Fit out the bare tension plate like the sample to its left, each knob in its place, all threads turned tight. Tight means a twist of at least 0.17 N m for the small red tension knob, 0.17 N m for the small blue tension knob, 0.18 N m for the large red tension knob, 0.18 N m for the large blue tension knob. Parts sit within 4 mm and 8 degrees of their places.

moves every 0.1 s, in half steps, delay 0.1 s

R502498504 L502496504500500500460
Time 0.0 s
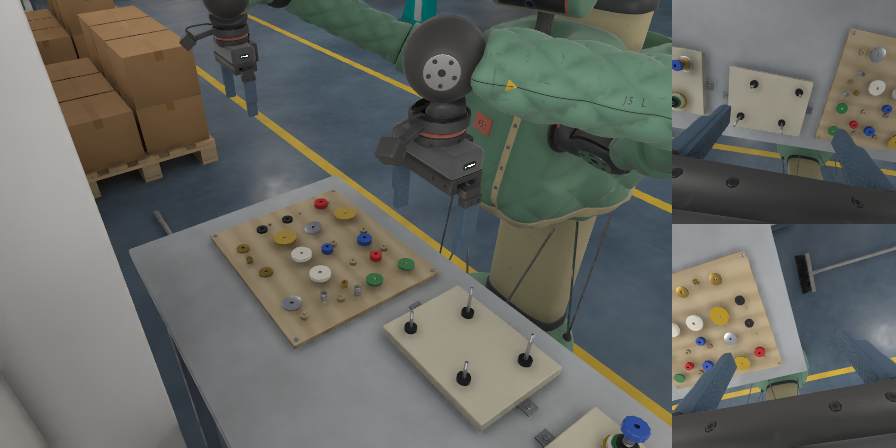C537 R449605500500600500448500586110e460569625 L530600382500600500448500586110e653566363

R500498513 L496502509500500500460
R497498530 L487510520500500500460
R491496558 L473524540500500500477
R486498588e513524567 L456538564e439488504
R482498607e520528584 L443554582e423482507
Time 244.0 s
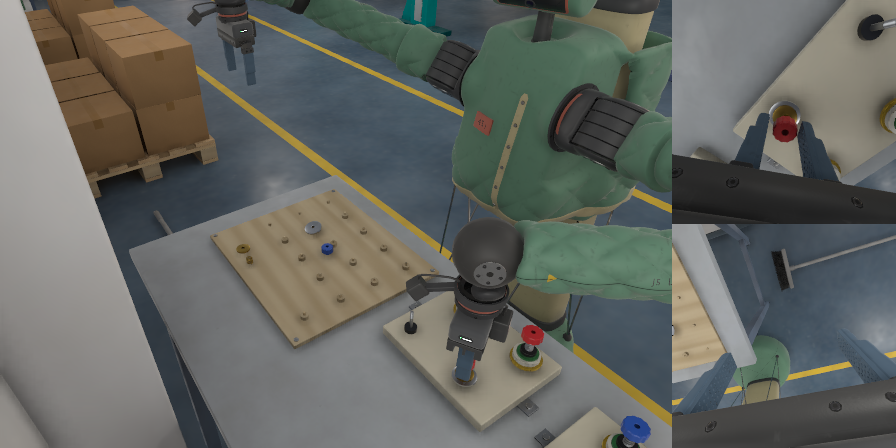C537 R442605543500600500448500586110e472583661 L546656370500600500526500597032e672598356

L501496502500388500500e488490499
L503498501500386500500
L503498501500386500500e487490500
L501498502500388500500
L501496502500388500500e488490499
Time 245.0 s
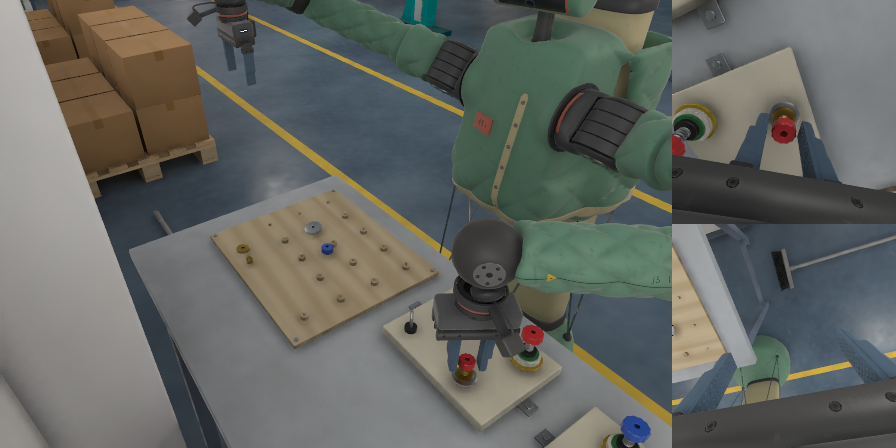C537 R442605543500600500448500586110e472583661 L546656370500600500402500480032e672596357

L501496502498454501500
L502498504500488500481
hold
hold
hold
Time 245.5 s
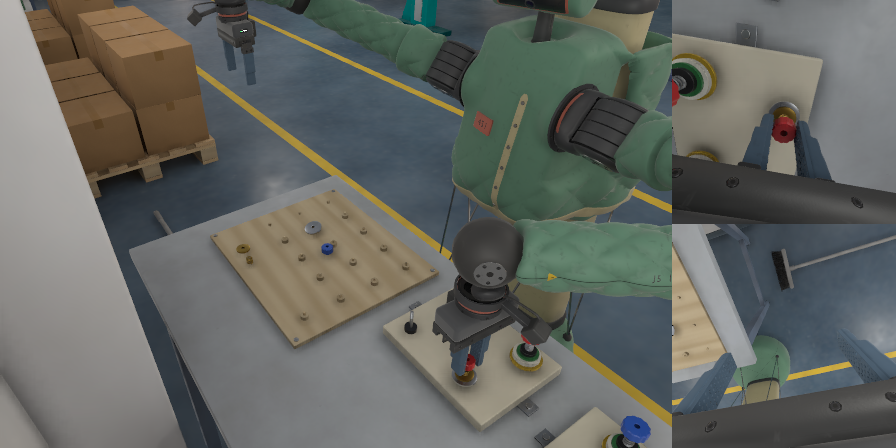C537 R442605543500600500448500586110e472583661 L546656370500600500413500451023e672595357

L501498502500526500500
L501498502500570500500e487498497
L501498502500602500500
L503498501500616500500e490500498
L503498501500616500500
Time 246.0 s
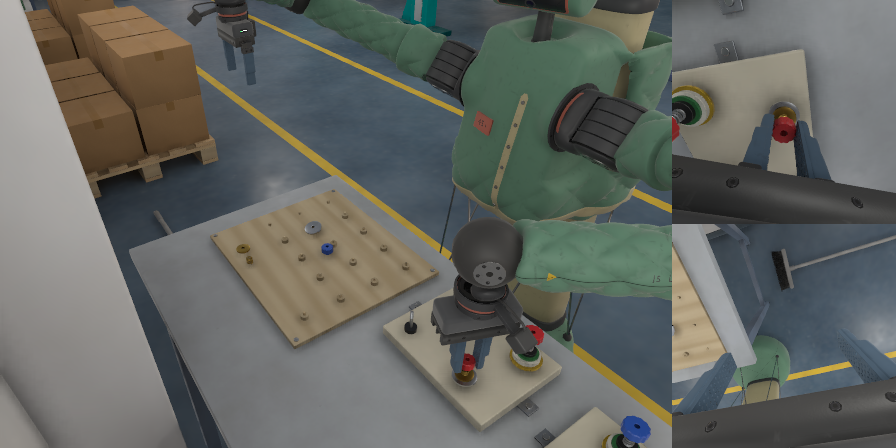C537 R442605543500600500448500586110e472583661 L546656370500600500400500491023e672596357

L503498501500614500500e490498498
L503498501500614500500
L503498501500616500500
L503498501500616500500e489506496
L503498501500614500500
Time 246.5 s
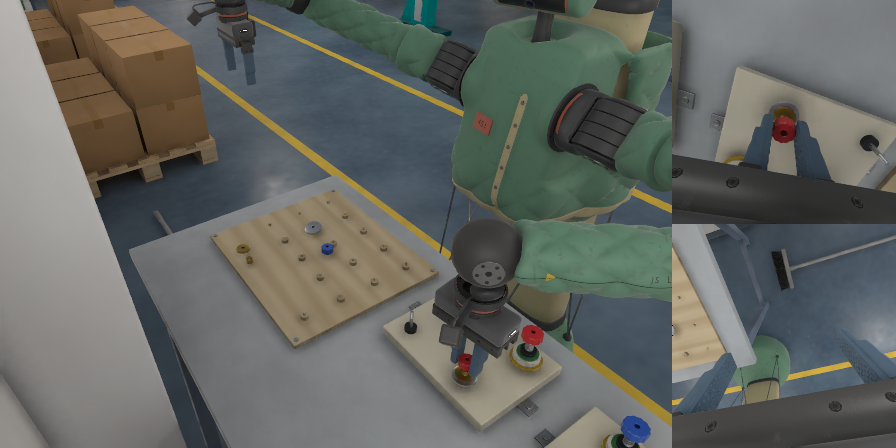C537 R442605543500600500448500586110e472583661 L546656370500600500451500587023e672598357

L503498501500616500500e490498498
L503498501500614500500
L504498500500614500500e490500498
L504498500500616500500
L504498498500616500500e490500498
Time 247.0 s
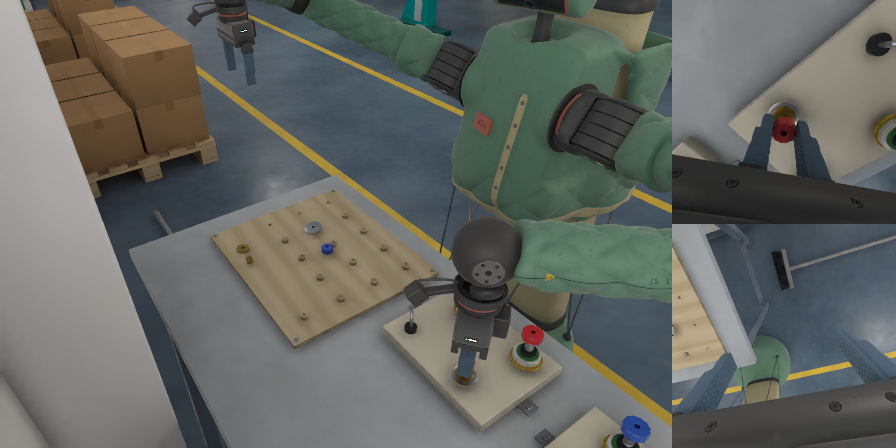C537 R442605543500600500448500586110e472583661 L546656370500600500551500586023e672599356

L504498498500614500500
L504498498500616500500
L504498498499614498500e487500497
L504498498499614498500
L504498498499616498500e486494498
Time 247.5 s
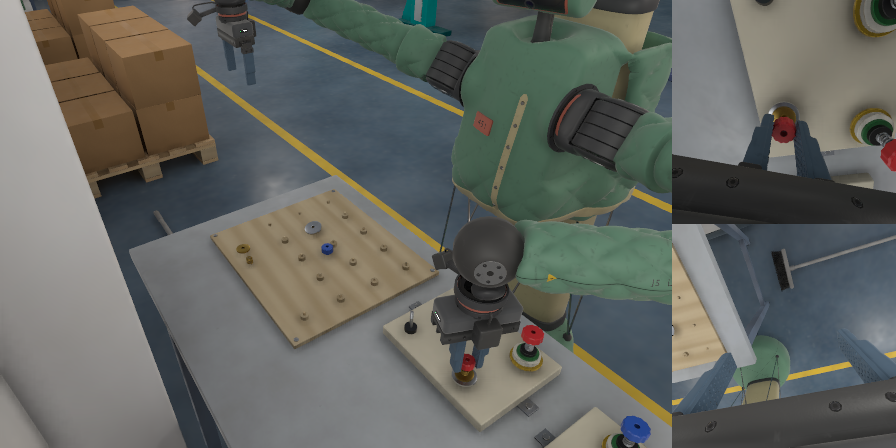C537 R442605543500600500448500586110e472583661 L546656370499600500599501510023e673600356

L502498499499614498500
L502498499499616498500
L502498499500606500500e487502497
L502498499500588500500
L502498499500560500500
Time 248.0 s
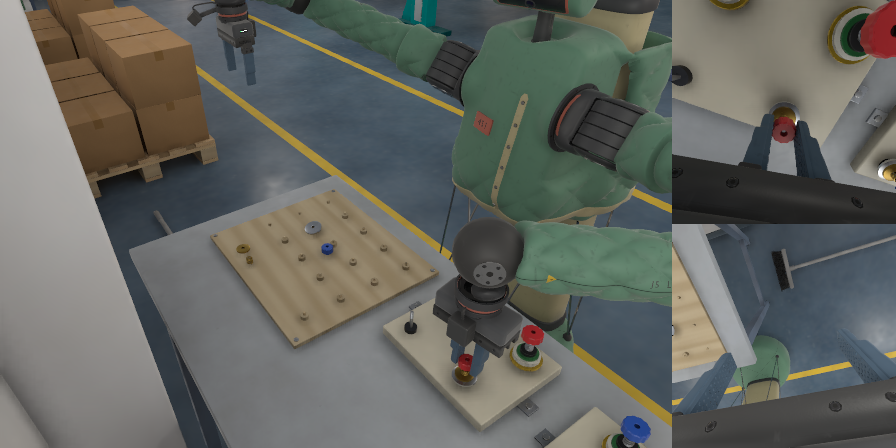C537 R442605543500600500448500585110e472583661 L546656370500600501555500417023e672600356

L502498499498530501500
hold
hold
L502498499500528500500
L502498499500550500500e488494499
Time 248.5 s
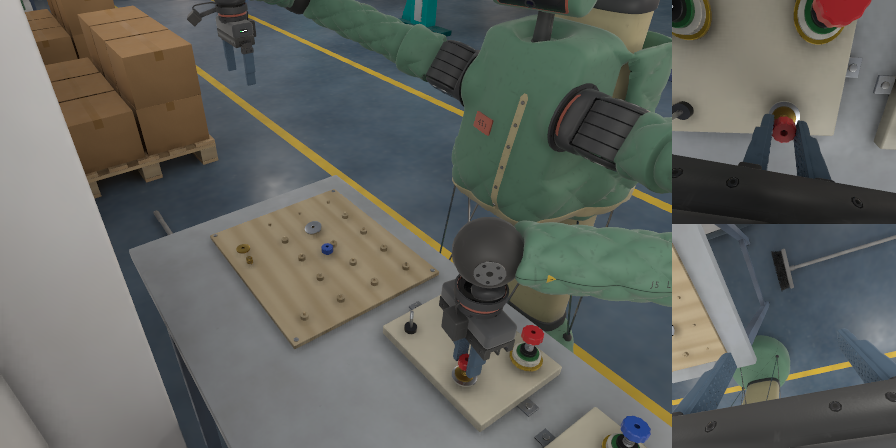C537 R442605543500600500448500586110e472583661 L546656370500600500537500407023e672601356

L502498499500540500500
hold
hold
hold
L502498499500504500510
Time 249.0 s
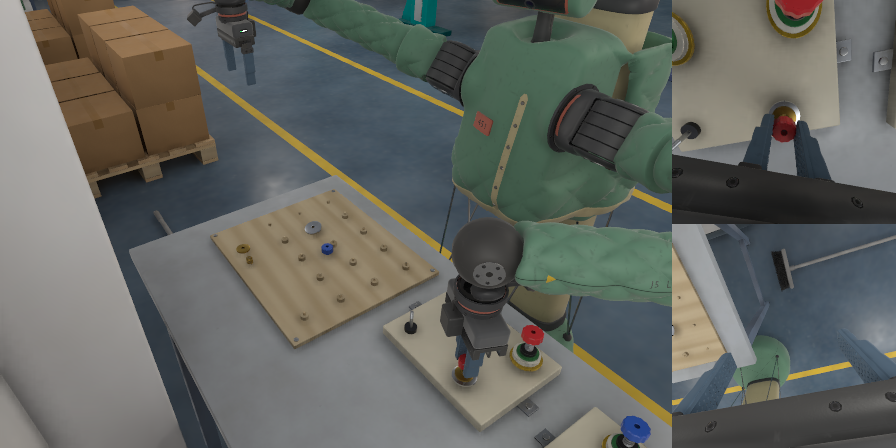C537 R442605543500600500448500586110e472583661 L546656370500600500516500401023e672600356

L502498499500502500509
hold
hold
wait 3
L502496504
L500496504
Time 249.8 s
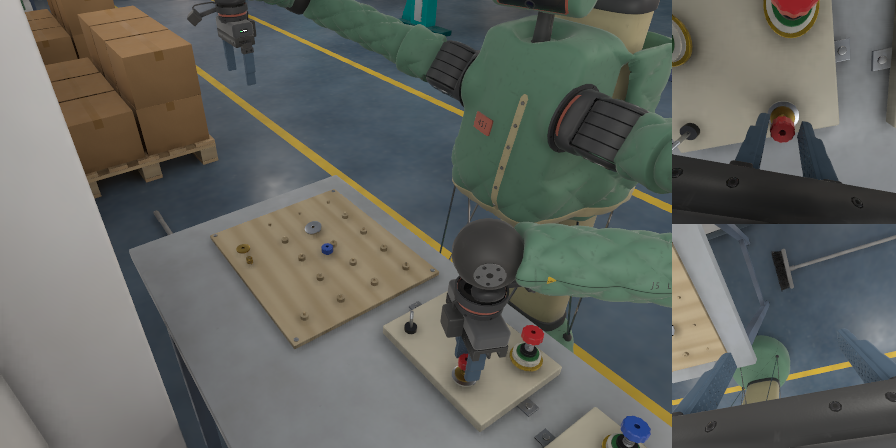C537 R442605543500600500448500586110e472583661 L546656370500600500515500401032e672601356

L500496504
hold
hold
L501482502
L500468504500498500515
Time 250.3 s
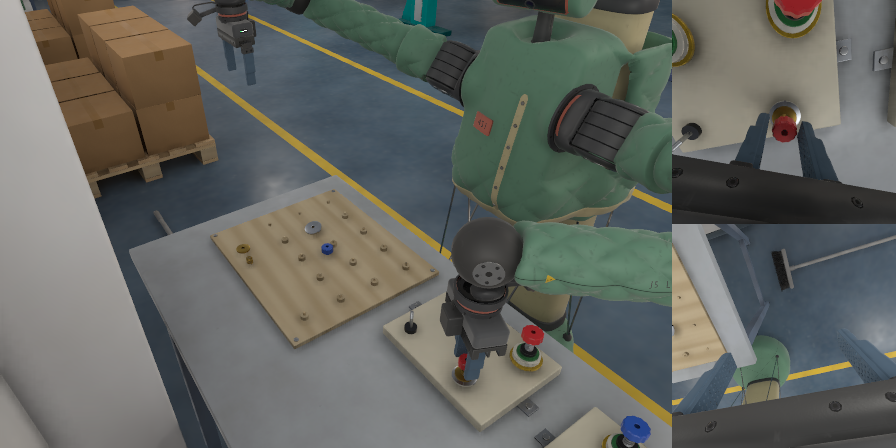C537 R442605543500600500448500586110e472583661 L546656370500600500515500401032e672600356

L492462520498486501500
L478464538498470501500
L465476560500444500500e440466496
L453488580500420500500e428460495
L448498588500412500500e416460497
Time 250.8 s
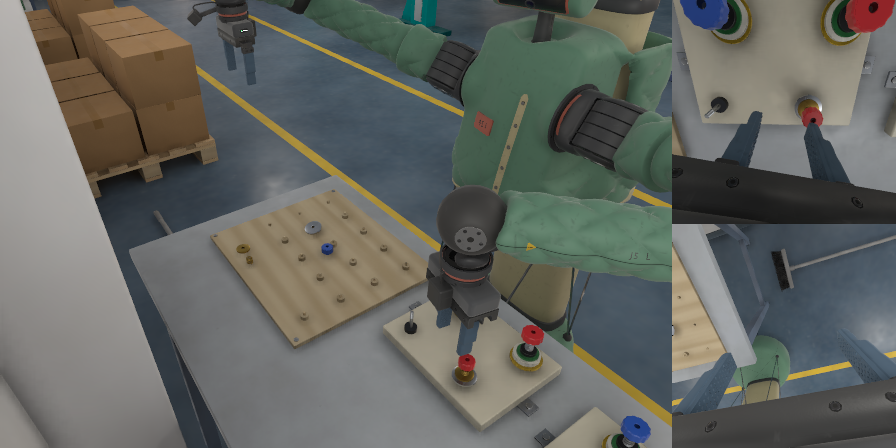C537 R442605543500600500448500586110e472583661 L539649381500600500550500414047e663594356

L448502593500410500500e411460500
L448502593500410500500e410458503
L447504596500406500500e401458507
L446504594501406502500e399458512
L446504594501408502500e398462515
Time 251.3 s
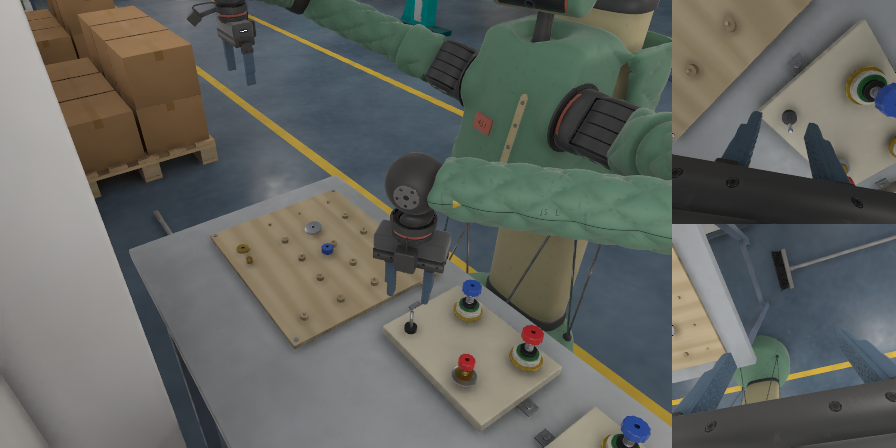C537 R442605543500600500448500585110e472583661 L526650403501600499596499471047e646585356

L444506595501406502500e393458522
L444510595501404502500e391456528
L446510594500406500500e391458532
L448508593502408499500e391462537
L446510594501406502500e390462544
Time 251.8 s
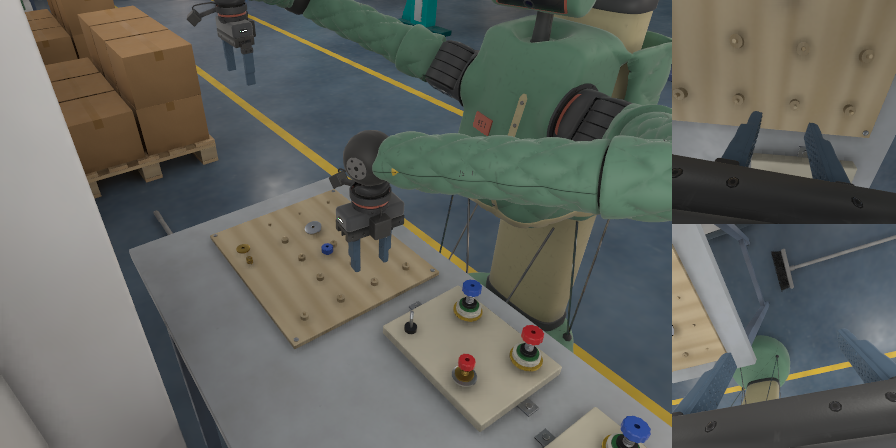C537 R442605543500600500448500586110e472583661 L510653430501600500581499559047e614571365

L445510592501406502500e393464549
L447510591501406502500e394464555
L447510591501406502500e394464562
L446510594501404502500e393466569
L446510594501406502500e396470574
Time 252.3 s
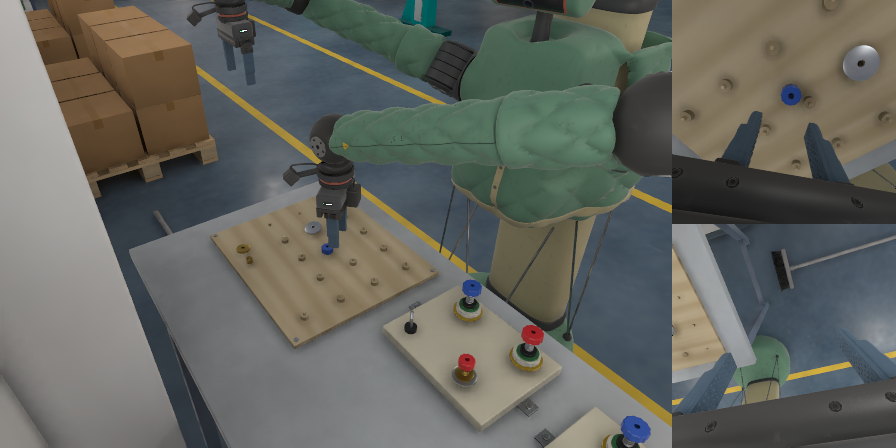C537 R442605543500600500448500586110e472583661 L495657455500600500509500600047e588559380

L450508588500412500500e406474571
L457506575501422502500e419478570
L468504556501440502500e438484555
L481502534501464502500e459496534
L493500517501482502500e475504517
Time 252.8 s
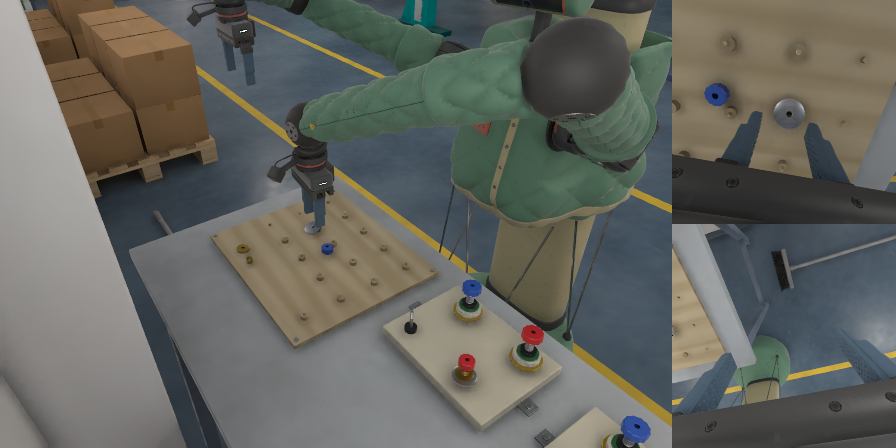C537 R442605543500600500448500585110e472582661 L485659472500600500450501587047e572552396

Le485508505
hold
hold
hold
hold
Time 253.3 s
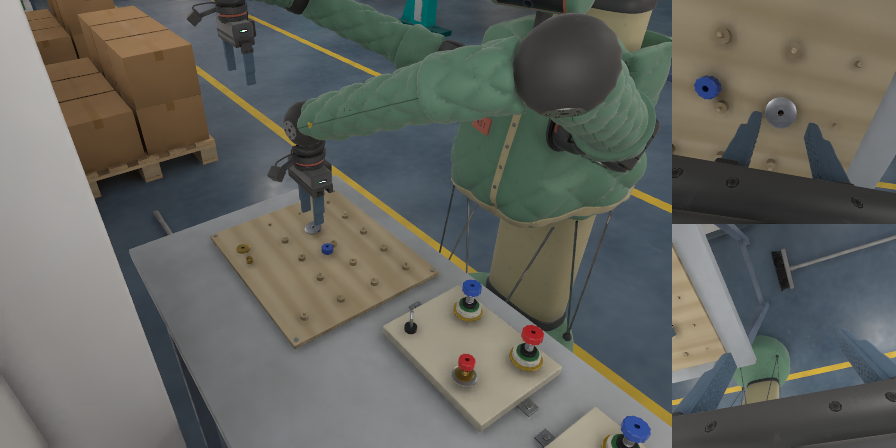C537 R442605543500600500448500586110e472582661 L484659473500600500448500585047e571552396

L504496498
L504498496
hold
hold
L502496499
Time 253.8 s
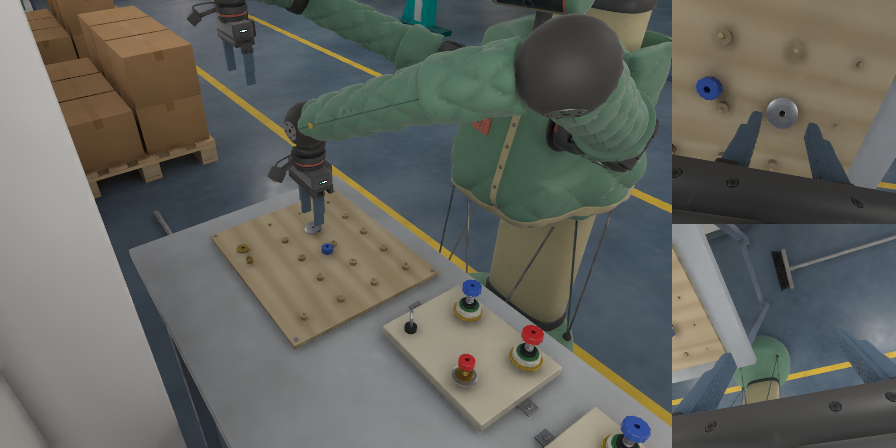C537 R442605543500600500448500586110e472582661 L484659472500600500448500586047e571552396

hold
L502498499505496493500
L500502496513486482500
L498508492520478472500
L498514492521476470500e471560483
L503522496517482476500e472552489
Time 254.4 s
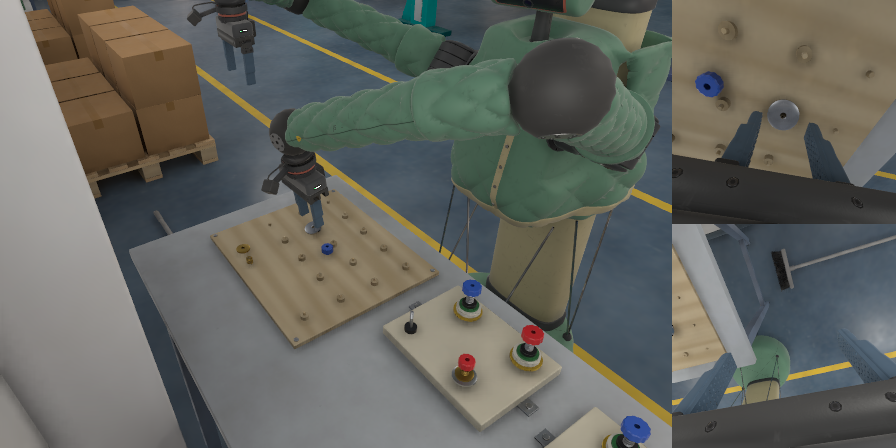C537 R442605543500600500448500586110e472582661 L484660471513599510439500579047e569558393

L508528503509490487500e478538496
L509524504503496496485e482526500
L506510504
hold
hold
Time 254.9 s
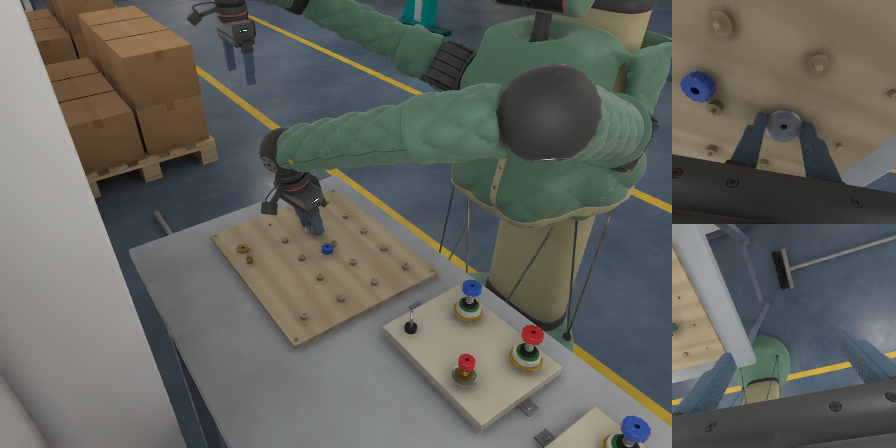C537 R442605543500600500448500586110e472582661 L484666472521596517434501575036e567564391

hold
L502498499500500500496
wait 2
L503482501
L504464498
L510436488e515482499
L520420472e533474490
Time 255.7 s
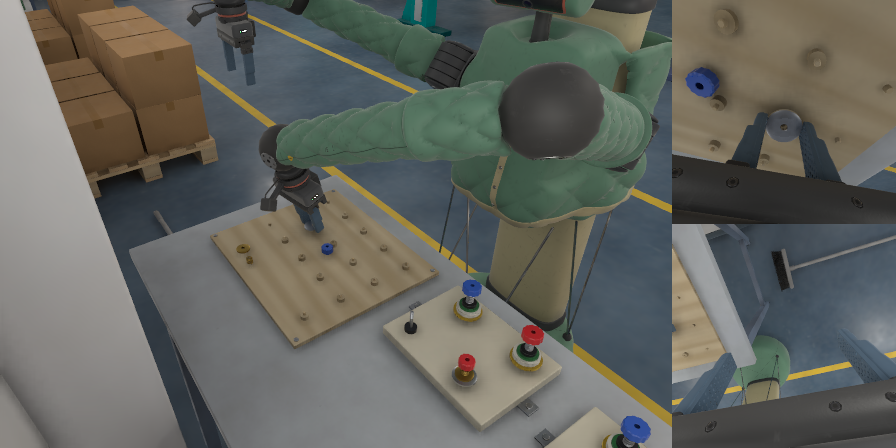C537 R442605543500600500448500586110e472583661 L485661471521596517434501575036e569561391

L538426441497500504500e562474471
L554450411493498508500e583482456
L565472392491496509500e595492448
L569484383491496509500e601500447
L570490385491496509500e600508450
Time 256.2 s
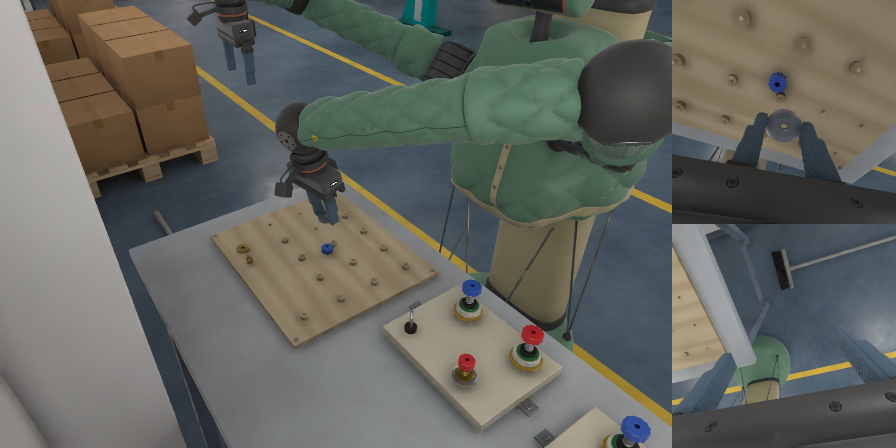C537 R442605543500600500448500585110e472583661 L496648451515598513433500574036e594555379

L570490385490496507500e604512453
L570488385490496507500e607516455
L568490386493496508500e607522460
L571490382491496509500e611528463
L570490385491496509500
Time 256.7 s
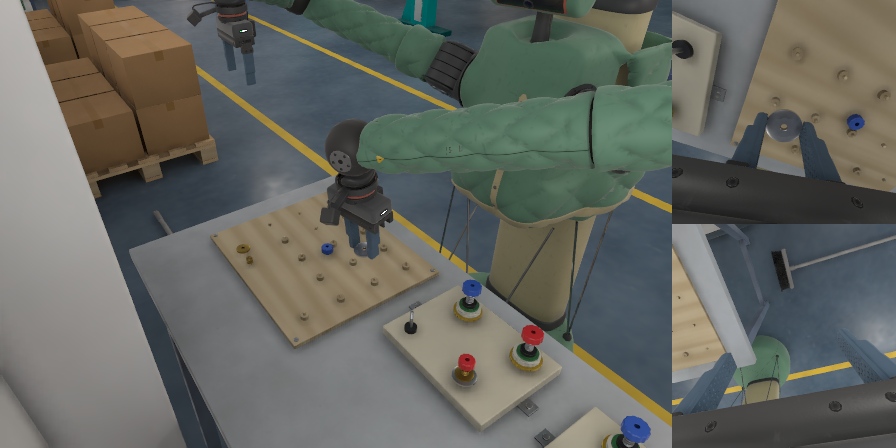C537 R442605543500600500448500586110e472583661 L514646421507600507430500571036e627560367

L565490394493496508500e598572458
L557490404494496505500e587594454
L543494429494498505500e559574471
L527496455
L512496483
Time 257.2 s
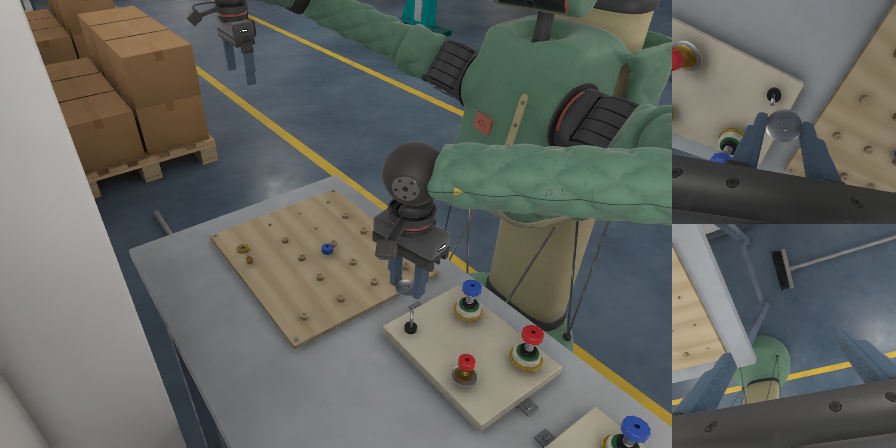C537 R442605542500600500448500586110e472583661 L528645397500600501428500569036e649576359

hold
L501496502
hold
L503500501
L503516501
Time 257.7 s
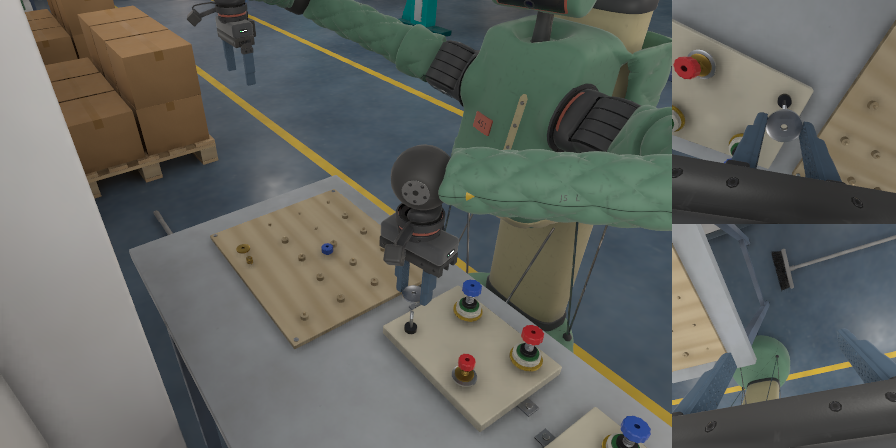C537 R442605543500600500448500585110e472583661 L529644396500600500428500569036e650577359

L503532501
L501540502
L501540502500502500500
L503538501500514500500e482512496
L503534501499534503500e485512496
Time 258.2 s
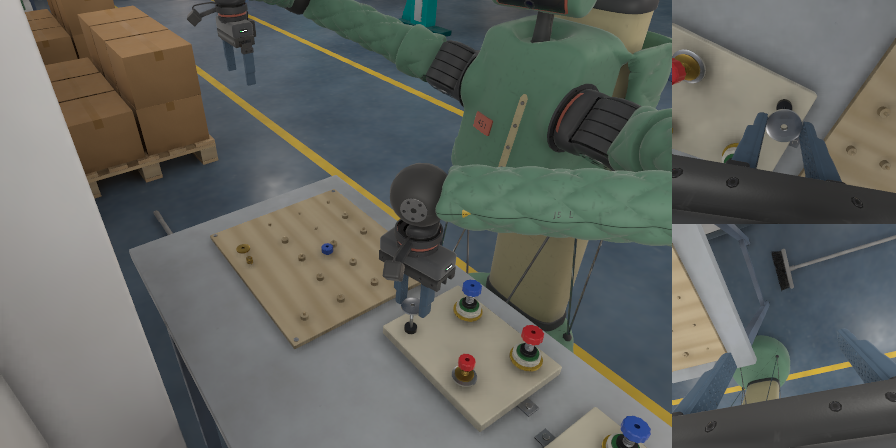C537 R442605543500600500448500586110e472583661 L529654396501600500429500570036e648580358

L503524501499564503500e487514496
L503514501500582500500e487516496
L500504500500560500500
hold
hold
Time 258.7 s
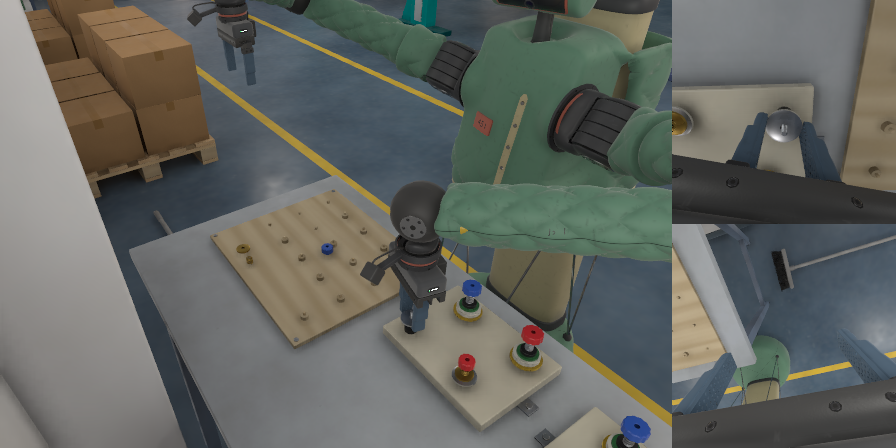C537 R442605543500600500448500586110e472583661 L529659396500600500472500596036e648583357

L503496501
hold
hold
L503506501
L503516501
L502520499
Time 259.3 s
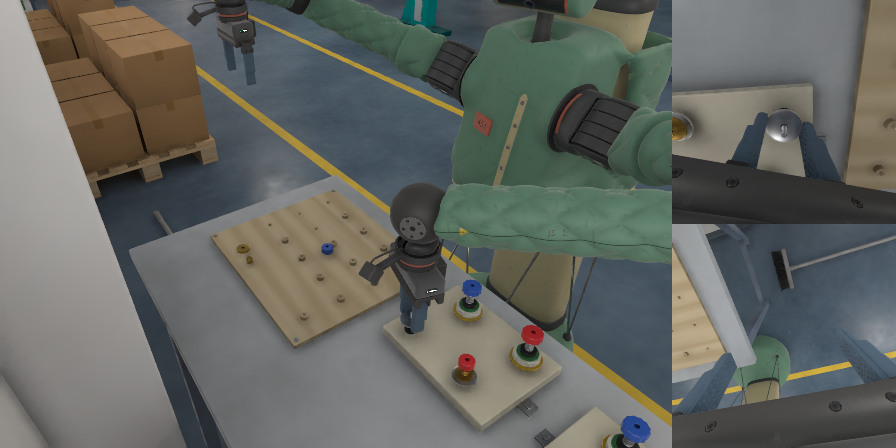C537 R442605543500600500448500586110e472583661 L529660396500600500472500596036e648583357

L502514499
L503506501
L503500501
hold
hold
L502498499500500500510
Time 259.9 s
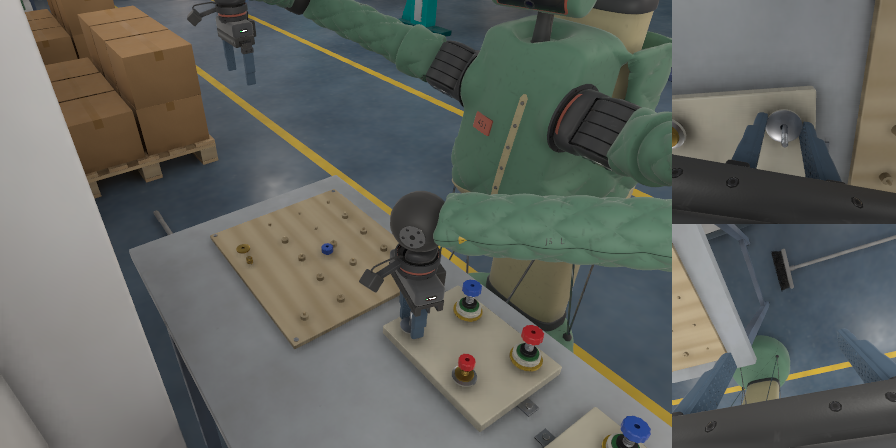C537 R442605543500600500448500586110e472583661 L529663396500600500472500596036e648585356

L502498499500500500509
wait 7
L501498502
hold
hold
L501496502
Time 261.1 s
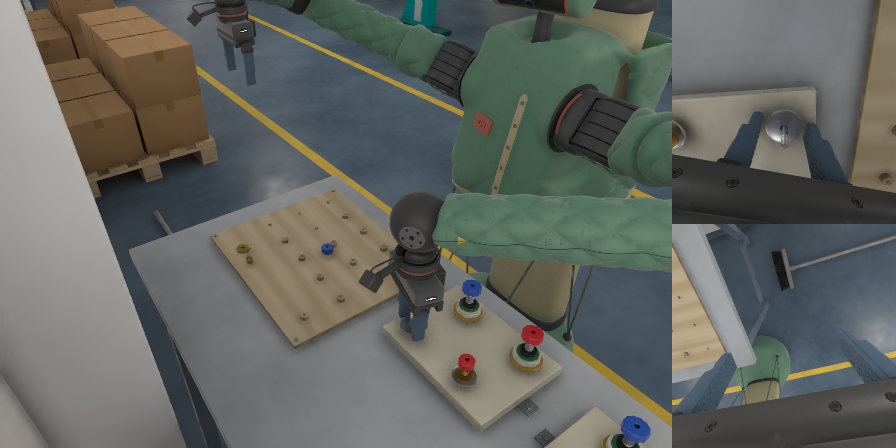C537 R442605543500600500448500586110e472583661 L529663396500600500472500596045e647585356

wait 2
L503482501
L501464502
L497446504e487478506
L488440513500502500493e476468510
L459452534500506500500e438464511
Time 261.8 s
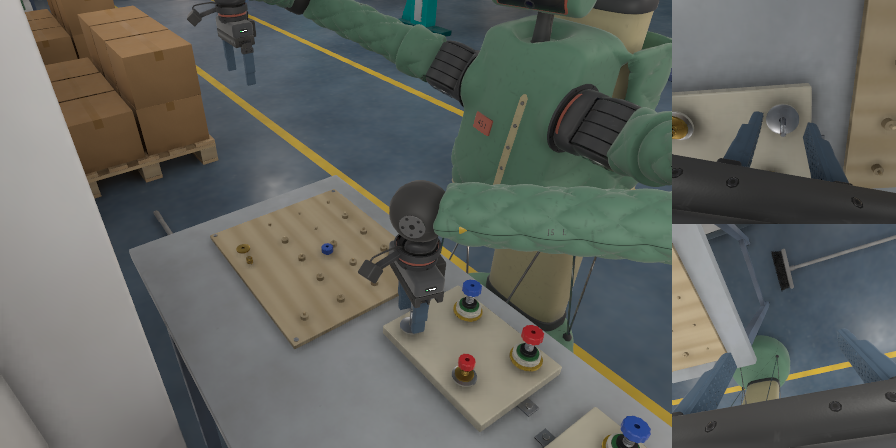C537 R442605543500600500448500586110e472583661 L528655396500600500472500596045e647581358

L427476556500512500500e395468514
L403496571500516500500e368466521
L393508580500518500500e353472528
L393510582500518500500e355482532
L394510584500518500500e354488539
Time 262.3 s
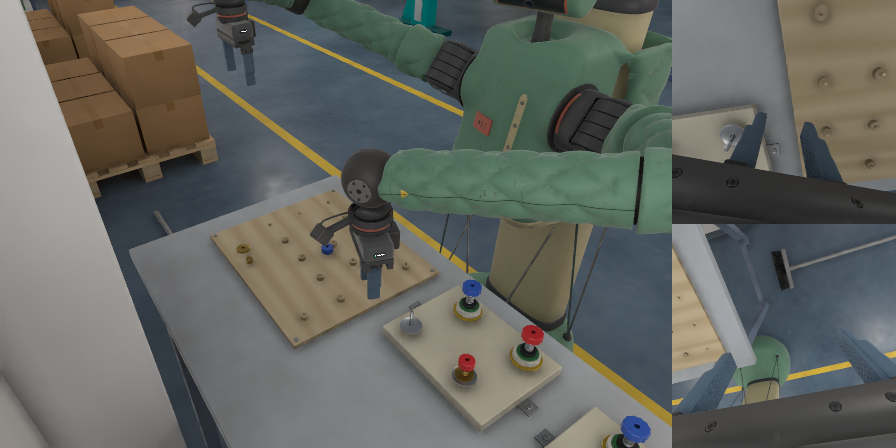C537 R442605543500600500448500585110e472583661 L506652413500600500484500599038e617572364

L393510582501516502500e359496544
L394512579501516502500e365504547
L393512580501516502500e364510554
L391512581499518503500e368512562
L393510580499518503500e372518566
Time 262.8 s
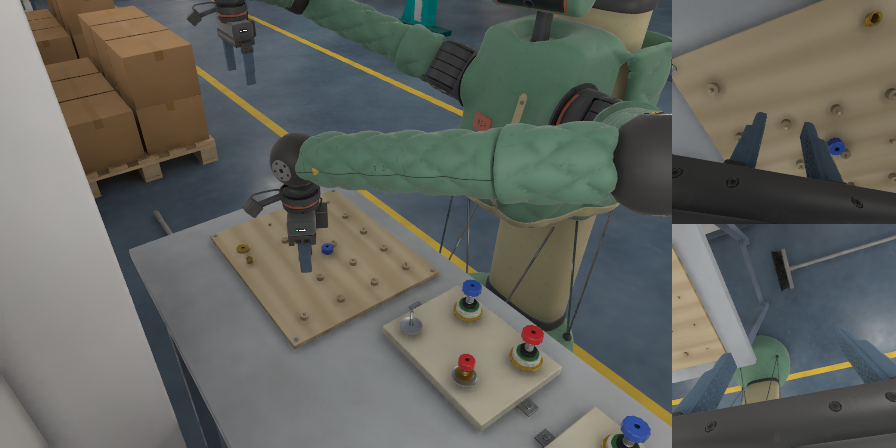C537 R442605543500600500448500585110e472583661 L477655434501600500499500600038e583571377

L394508579501516502500e378522570
L400510577501516502500e385528571
L412508566501514502500e401532565
L438506546501510502500e427528550
L462502528499506503500e451520536
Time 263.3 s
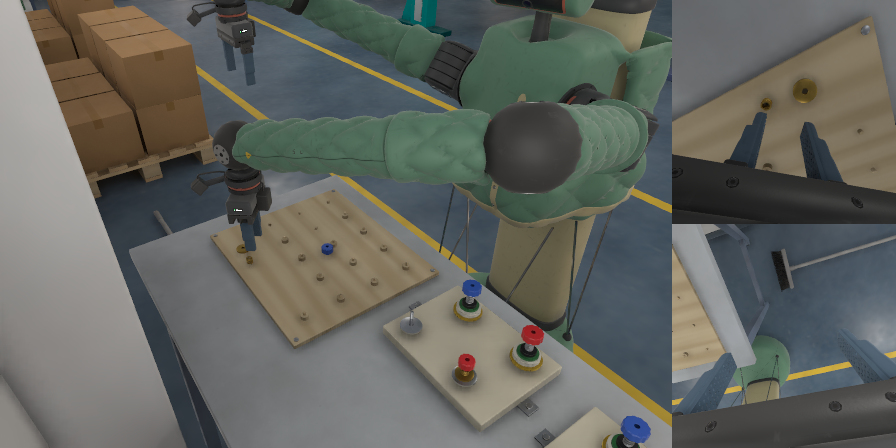C537 R442605543500600500448500585110e472582661 L451659454501600500513499599038e558575393

L483500511e472514521
L497496504
hold
hold
hold
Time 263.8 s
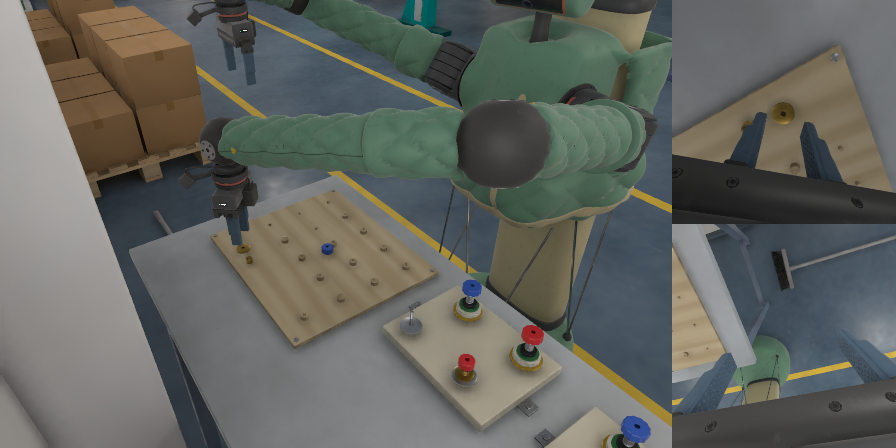C537 R442605543500600500448500586110e472583661 L448659456500600500515500599038e556575395

hold
L504498498
L503498496
hold
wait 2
L504514500
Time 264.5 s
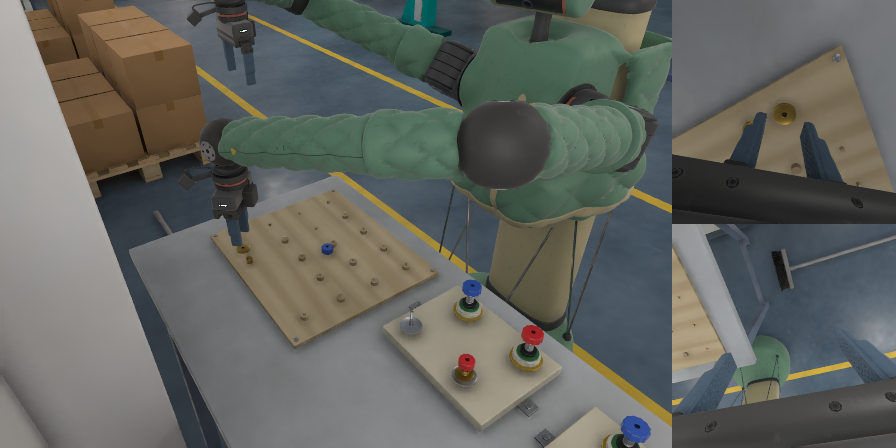C537 R442605543500600500448500586110e472583661 L448659456500600500515500599038e556576395

L504532500
L502538499
L502530499
L503516501
hold
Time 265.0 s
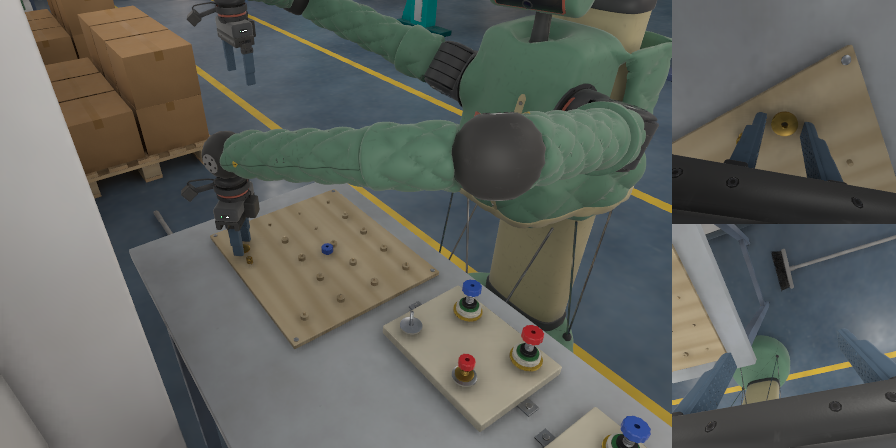C537 R442605543500600500448500586110e472583661 L448667456500600500515500599038e555580394

hold
L502498499500500500485
hold
hold
hold
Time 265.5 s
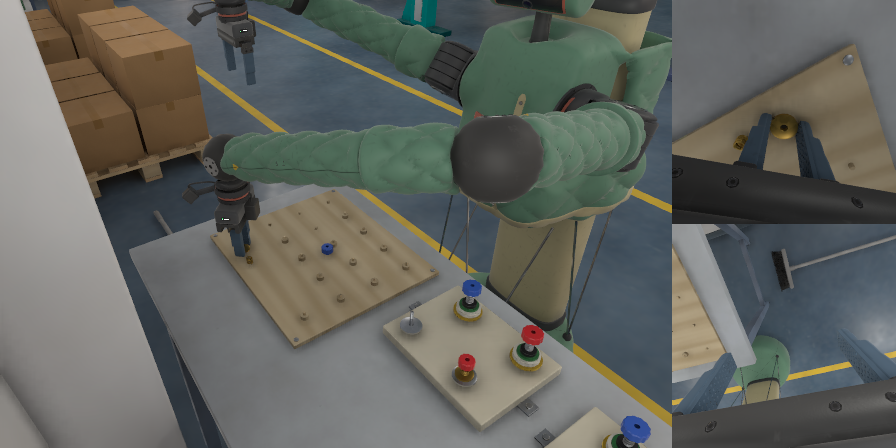C537 R442605543500600500448500586110e472583661 L448667456500600500515500599028e554580394

hold
L504498500500500500495
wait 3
L502482499e491498509
L504464498e496490509
L512436492e508478503
L527422482500498500500e522474491
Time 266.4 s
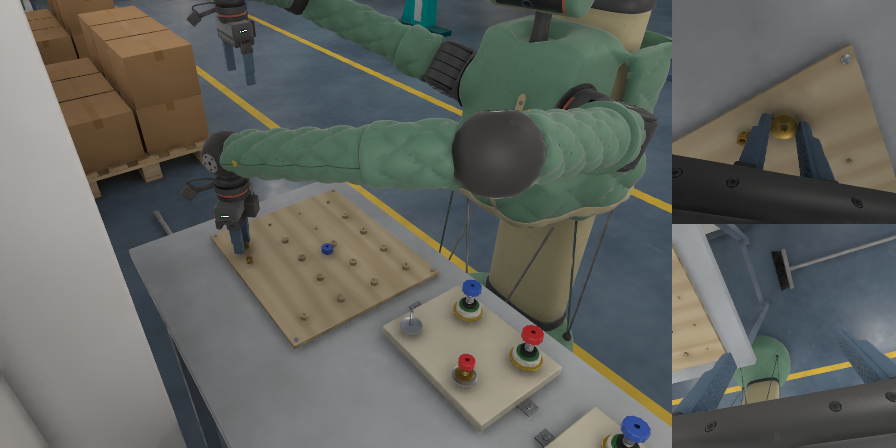C537 R442605543500600500448500585110e472583661 L448663456500600500515500599028e556576394

L555428462500484500500e548470471
L582454441500470500500e570478452
L599480426502464499500e585486442
L607490420502462499500e595490439
L611498418500462500500e600496441
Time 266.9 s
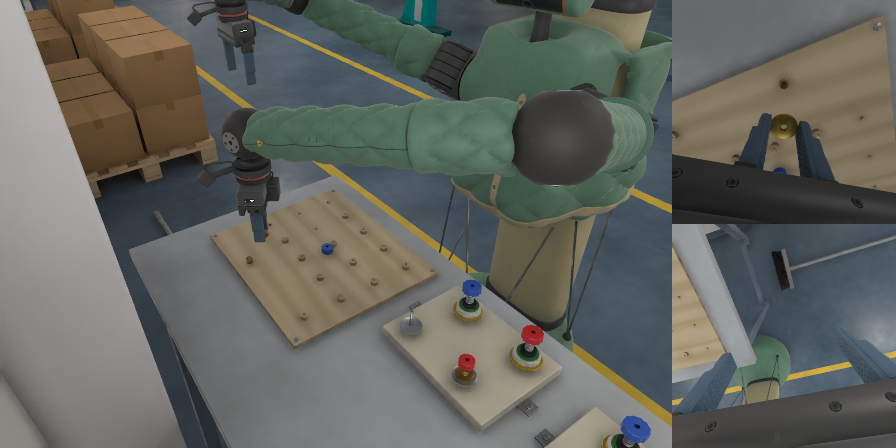C537 R442605543500600500448500585110e472582661 L466651442500600500494500600028e578568381

L610498421500464500500e600500446
L608498421499464498500e602504449
L610498421501464497500e606506454
L610498421500464500500e611510458
L612498420500462500500e616518460
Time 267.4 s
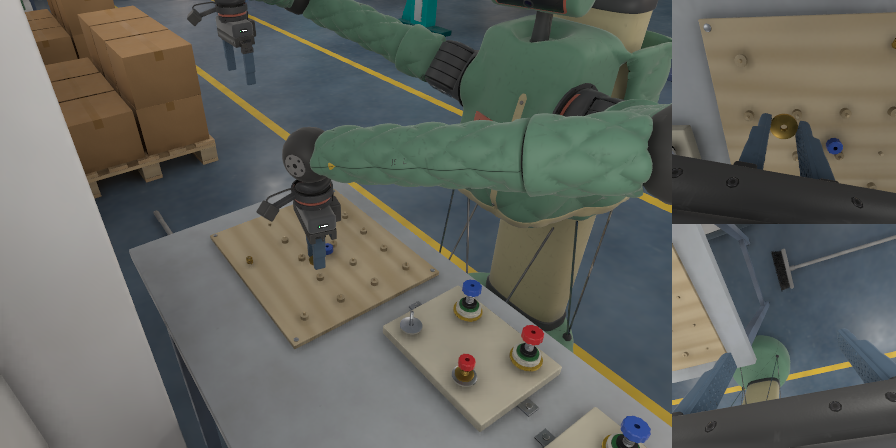C537 R442605543500600500448500586110e472583661 L494651422500600500462500592028e610568367

L610498421499462498500e615522465
L606496421499464498500e613526471
L601498425499466498500e608532475
L590498433500470500500e600532481
L565498452500478500500e568540484
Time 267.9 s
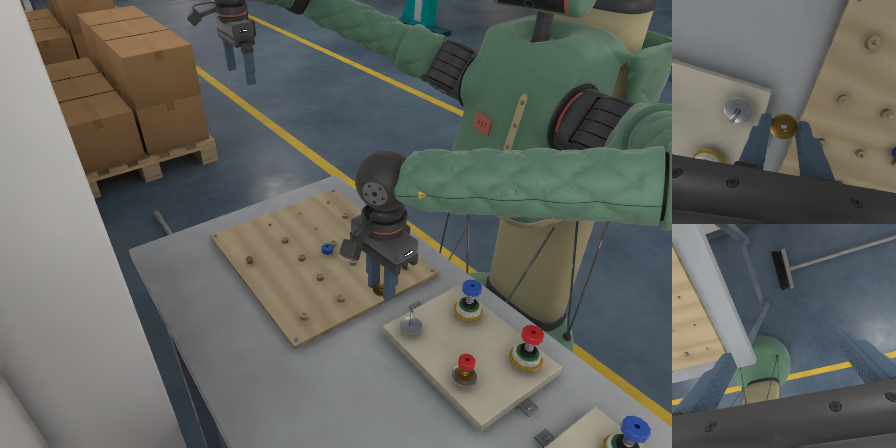C537 R442605543500600500448500586110e472583661 L522651402500600500434500575028e642574360

L543496470500486500500e538546486
L521500487e509530491
Le495508498
L501496502499500498500
hold
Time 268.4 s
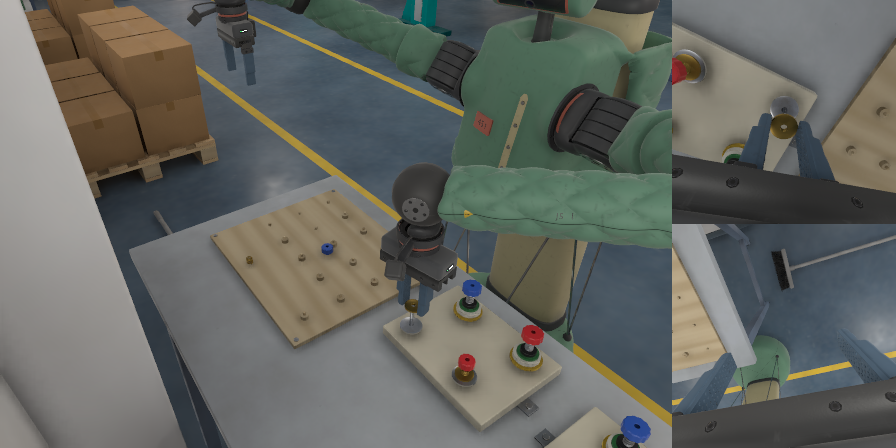C537 R442605543500600500448500586110e472583661 L529651396500600500428500569028e649580358

L503496501500500500500
L502498499
L500508500
L500518500500502500500
L501528502500516500500
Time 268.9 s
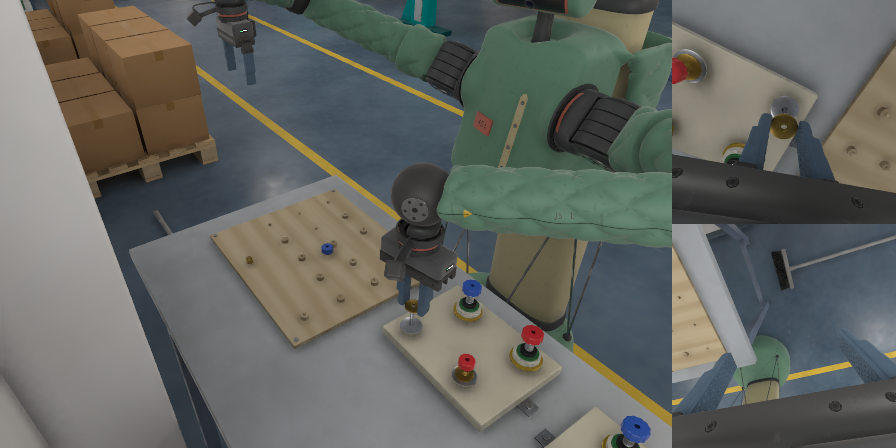C537 R442605543500600500448500585110e472583661 L529652396500600500428500569028e649580358

L503532501500534500500
L503524501500564500500
L502512499501582502500e489512496
L502504499501560502500e490506498
L503500501500524500500
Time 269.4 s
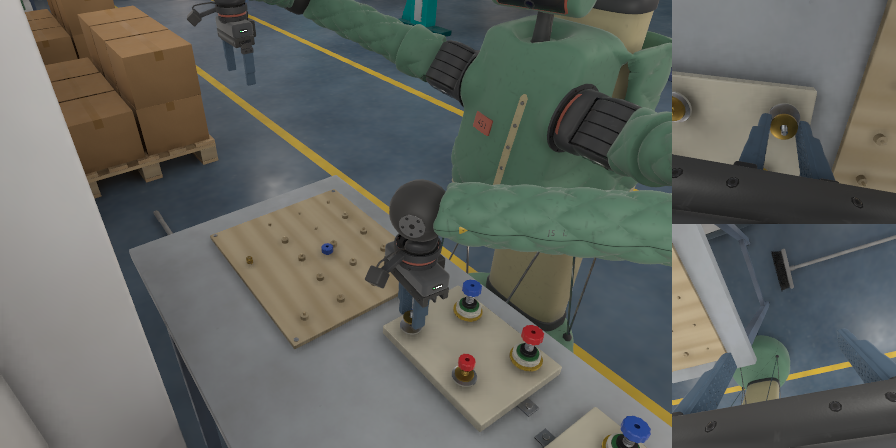C537 R442605543500600500448500585110e472583661 L529658396500600501467499595028e648585356

hold
hold
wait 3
L501496502
hold
hold
